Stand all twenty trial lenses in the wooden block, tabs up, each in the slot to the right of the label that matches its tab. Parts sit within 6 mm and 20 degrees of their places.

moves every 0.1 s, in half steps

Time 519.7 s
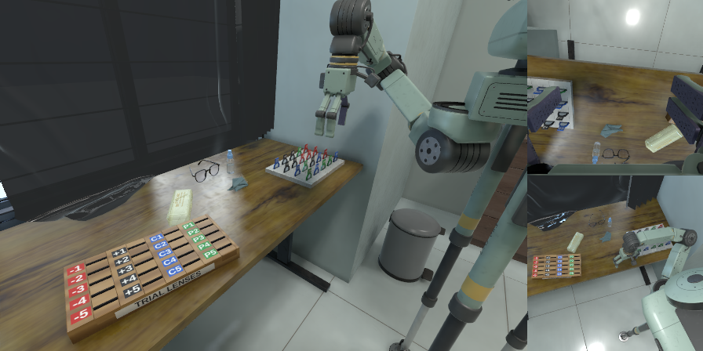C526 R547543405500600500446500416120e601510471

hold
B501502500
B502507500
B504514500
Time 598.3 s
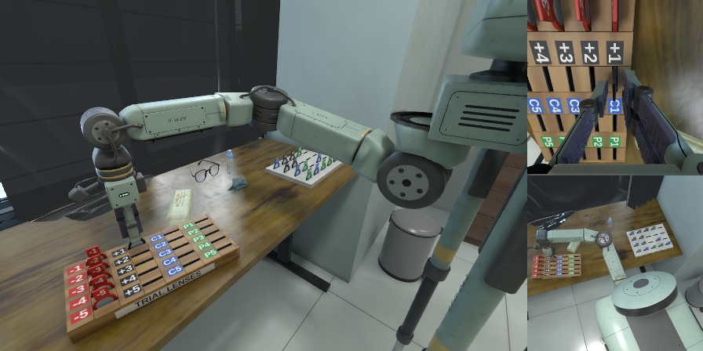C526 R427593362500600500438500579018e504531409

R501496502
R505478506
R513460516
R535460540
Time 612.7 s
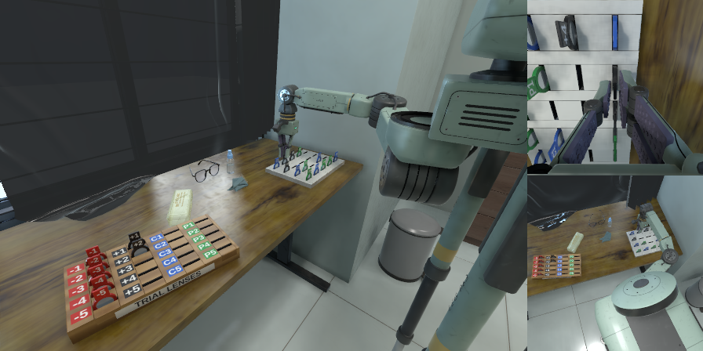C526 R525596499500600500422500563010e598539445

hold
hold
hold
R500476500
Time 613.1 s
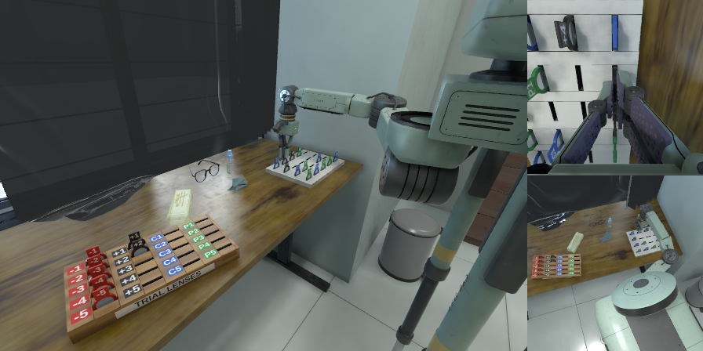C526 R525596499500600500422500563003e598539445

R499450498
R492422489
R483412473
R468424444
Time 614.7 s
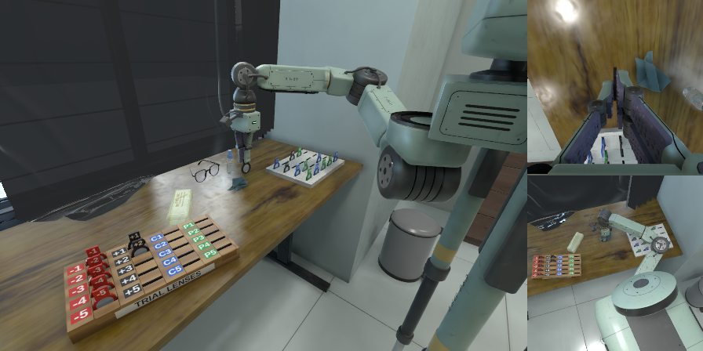C526 R486574432500600500430500572003e577520443

R444500407498508501500
R443500405498506501500
R443500404500506500500
R443500404500506500500e417510487
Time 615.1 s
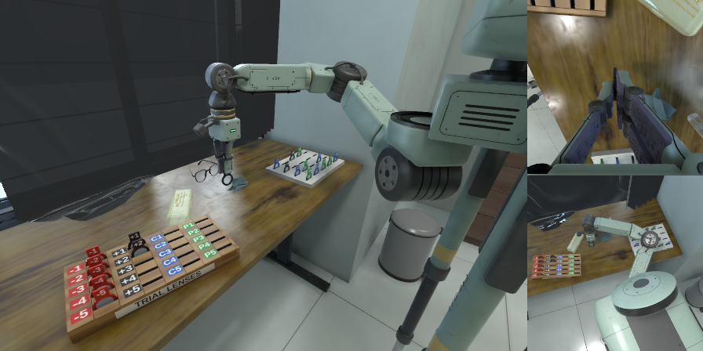C526 R473574411501600501434500575003e561517441

R444500407498506501500e415526488
R444500407498506501500e415514479
R443500404501504502500
R445500405501504502500
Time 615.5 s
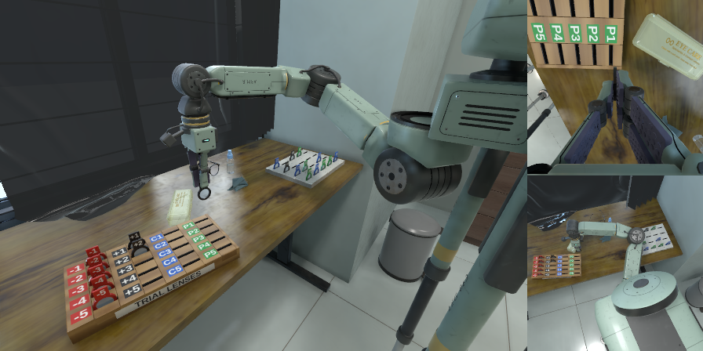C526 R461575390501600500437500578003e541519436

R446500406
R444500407
R443500404
R443502405
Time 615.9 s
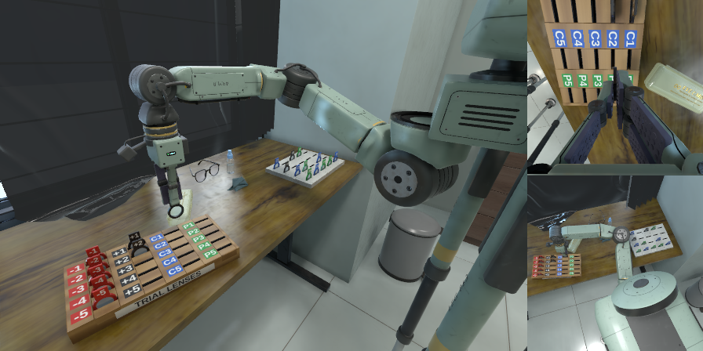C526 R448575369501600500438500578003e523518424

R445502409
R452506417
R461508435
R471512454
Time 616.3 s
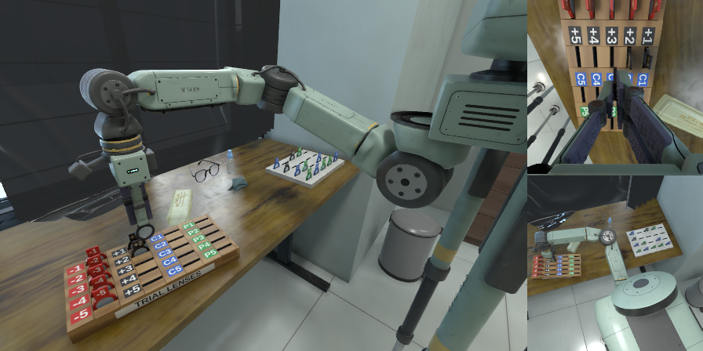C526 R439576352500600500438500578003e509519410

R483514473
R492510489
hold
R500500500500502500500
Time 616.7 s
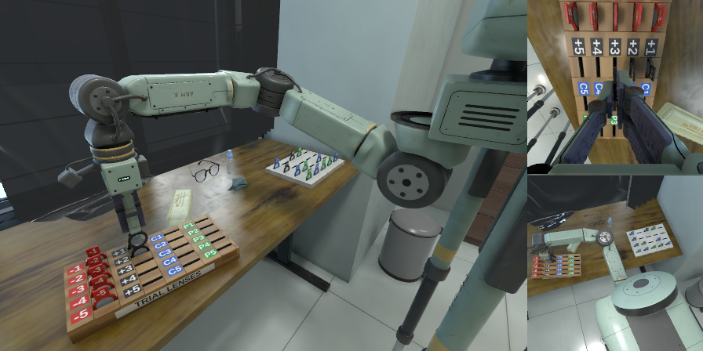C526 R437578349500600500438500578003e506521408

hold
hold
R500520500
R500540500
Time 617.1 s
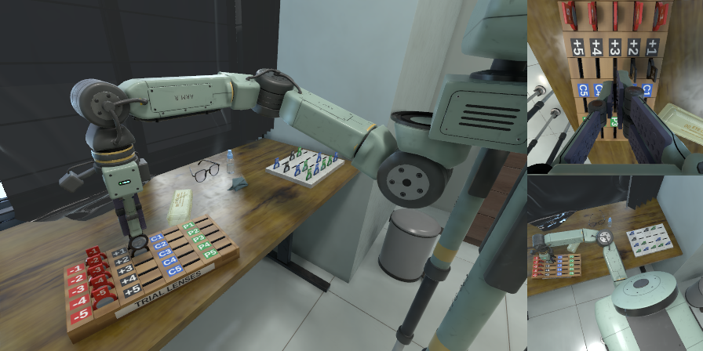C526 R437579349500600500438500579003e506521408

R500546500
R501542502
R501536502
R500530500
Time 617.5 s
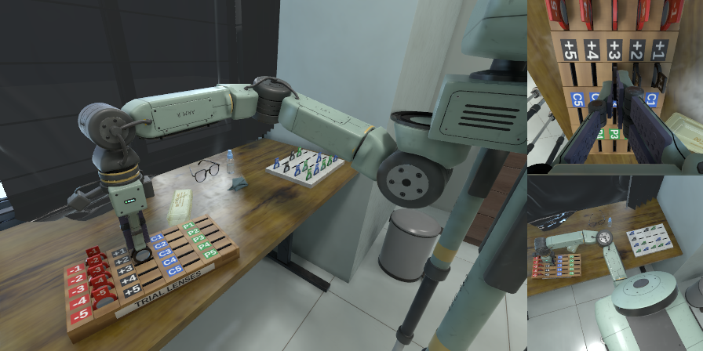C526 R437590350500600500438500579003e505525409

R500524500
R500518500500500500512
R500510500
R500504500
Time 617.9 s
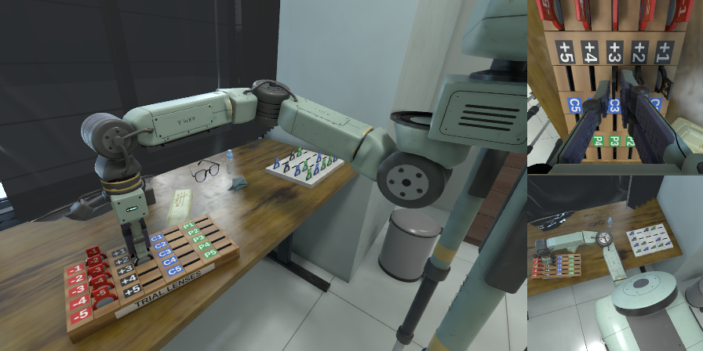C526 R437593349500600500438500579017e505527409

hold
hold
hold
hold
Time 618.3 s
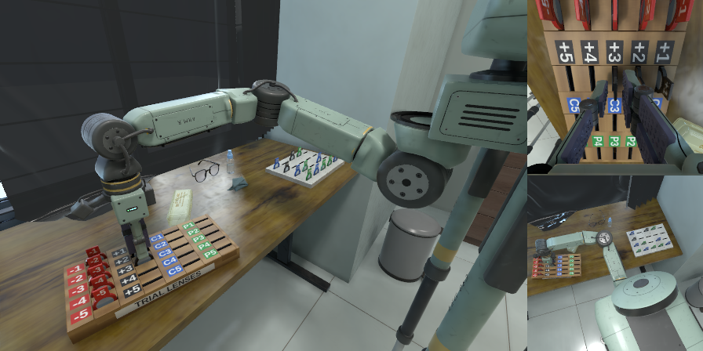C526 R437593350500600500438500579018e505527409

hold
hold
hold
hold
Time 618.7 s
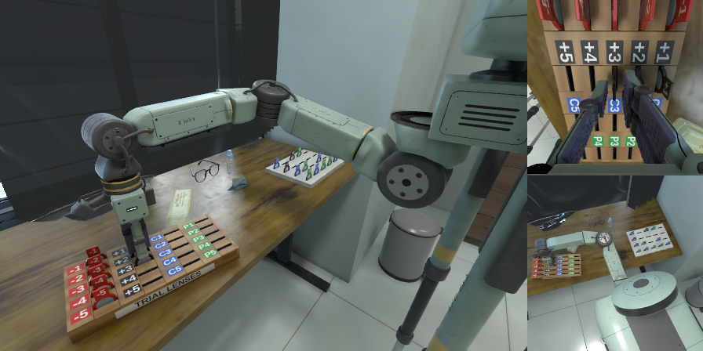C526 R437593350500600500438500579018e505527409

R501496502
R505478506
R514462518
R530462545
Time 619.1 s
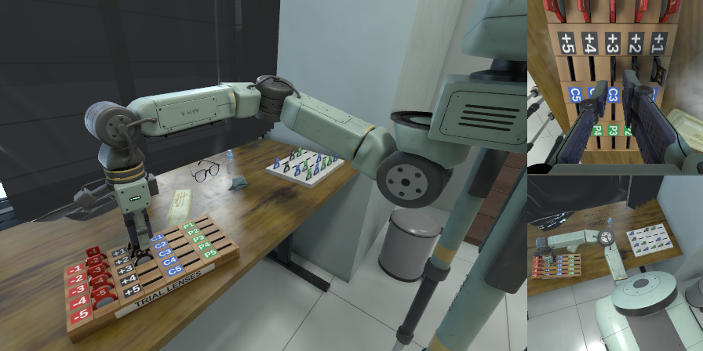C526 R439587353500600500438500579018e507525411

R549472571
R559484586499498498500
R560494588499496498500
R561500590499496498500
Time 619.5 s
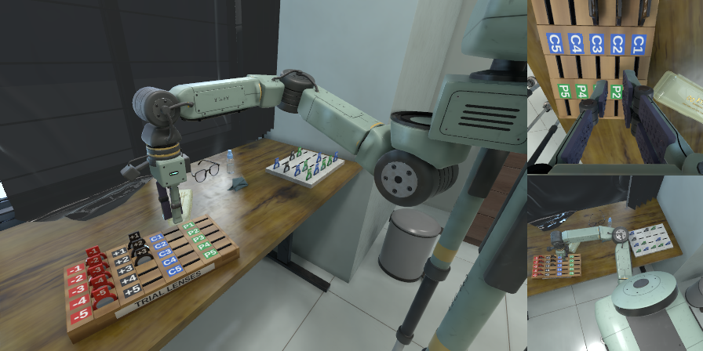C526 R452584371500600500437500578018e522522425

R564500591499496498500
R565502593500494500500
R564500591500492500500
R562500592501492497500
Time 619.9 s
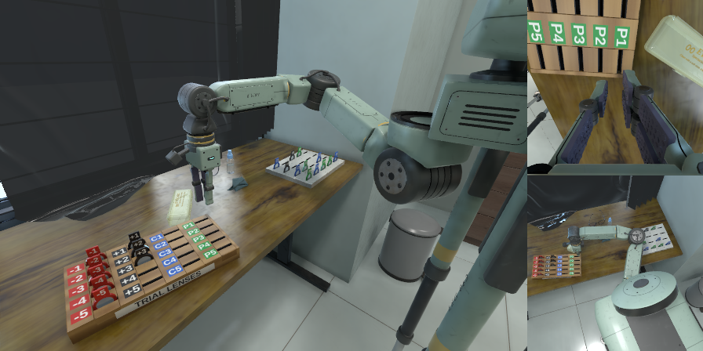C526 R466584392499600499433500574018e542522437

R561500590501492497500
R562500592502492499500
R563500594502492499500
R562500592500492500500
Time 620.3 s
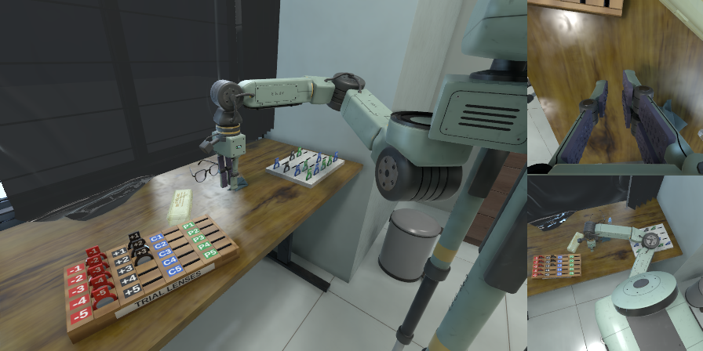C526 R480584412500600500429500570018e562524443

R563500589499492498500
R564500591501492497500
R563500594502492499500
R561500590500494500500
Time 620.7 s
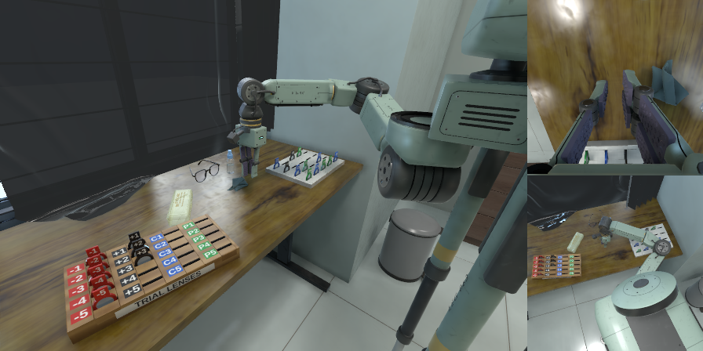C526 R494584432500600500425500566018e581527445

R561500590500494500500
R562500592502496499500
R561500590502496499500
R560500588
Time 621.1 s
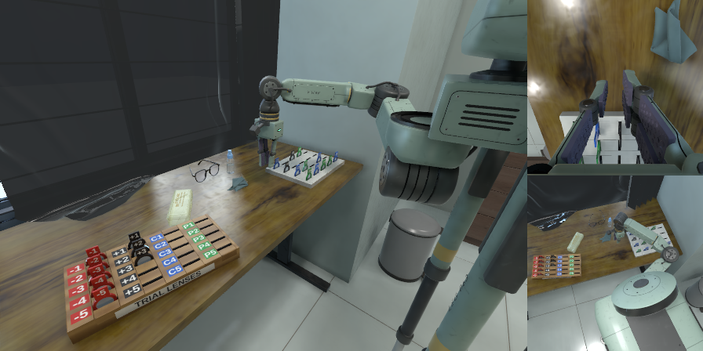C526 R506584450500600500423500563018e596530444

R561500590
R564502591
R560506588
R551512575
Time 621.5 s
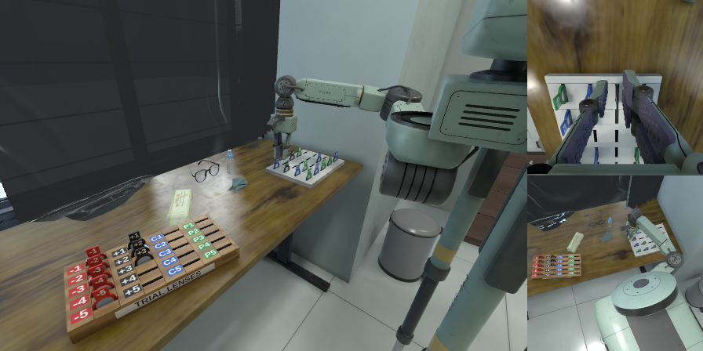C526 R520585471500600500422500563018e605533442

R542518562
R529522541
R513520520
R505512509
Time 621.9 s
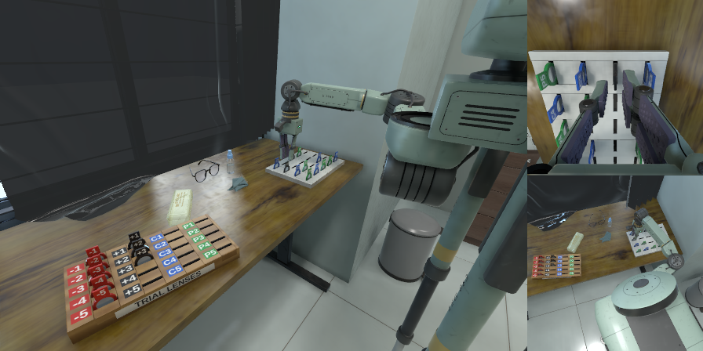C526 R526589479500600500422500563018e608536441

R501504502
hold
hold
R500514500500498500500
R500526500
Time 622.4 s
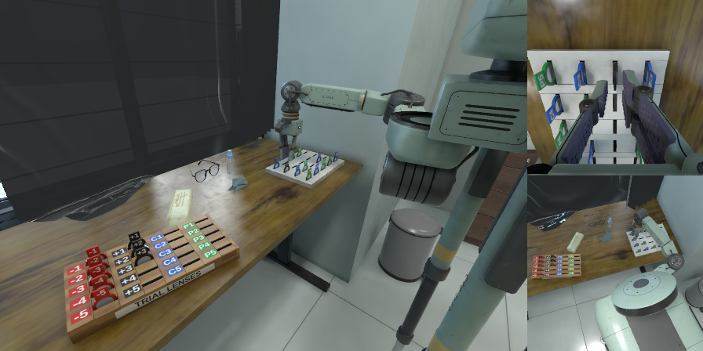C526 R526591479500600500422500563018e608536441

R500528500
R500522500500500500482
R500516500
R500510500
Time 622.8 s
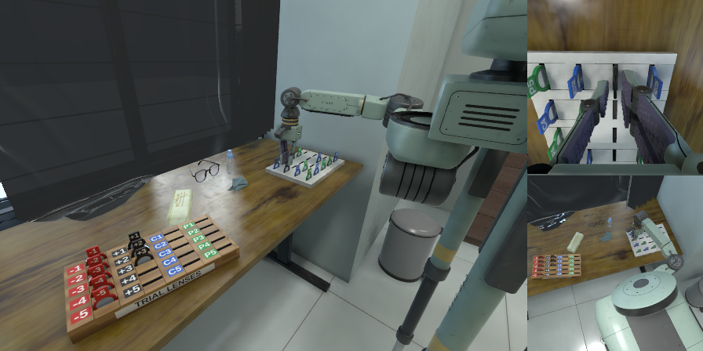C526 R526595479500600500422500562016e608539442

R500504500
hold
hold
hold
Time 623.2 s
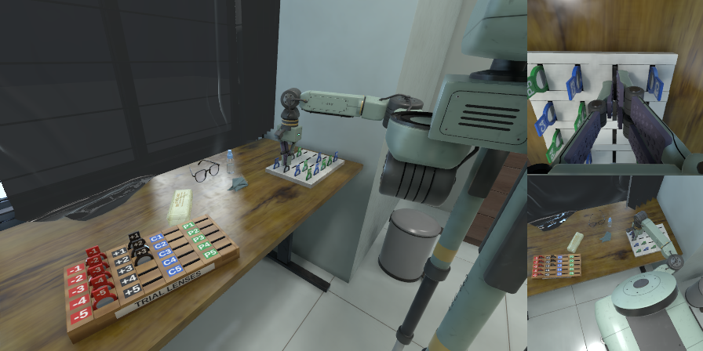C526 R526596479500600500422500562003e608539442

hold
R500476500
R499448498
R493424488
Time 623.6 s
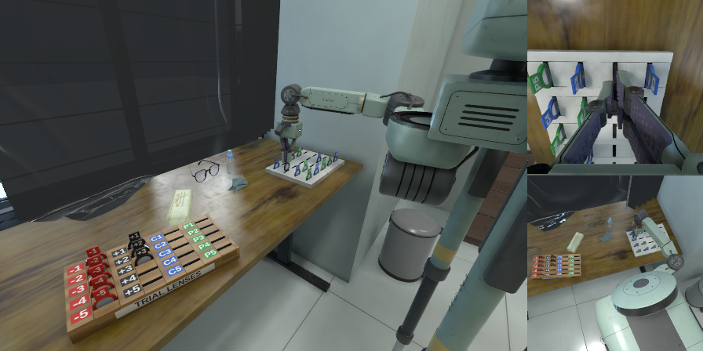C526 R526591479500600500422500562003e608536441

R484412474
R469428449
R454450425
R444476410500502500500
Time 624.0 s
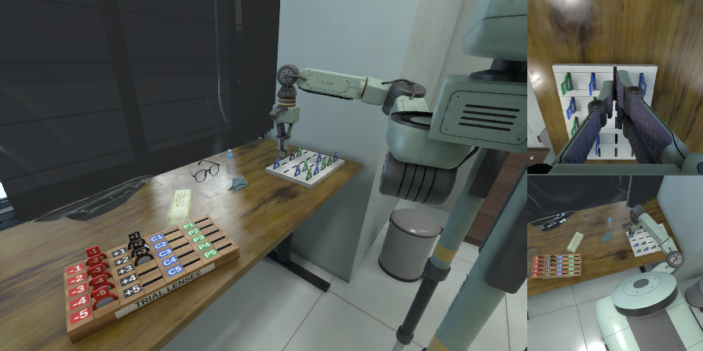C526 R519575468500600501422500562003e605528441

R442492406500504500500
R442498406497504499500
R443500408497506499500
R442502406498506501500
